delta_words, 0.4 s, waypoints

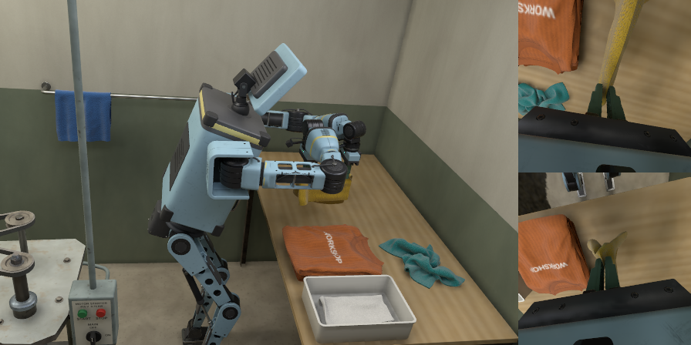R 294 933 1756, 1 100 -1, -20 1 98, 5. L 467 934 1782, 1 100 0, -17 1 99, 10. Base. Camera 1981, 5 47 88, 99 -11 0

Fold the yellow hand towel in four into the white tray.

R right 0 tipaway 0 close 5 L right 1 tipaway 0 close 3 B503441503
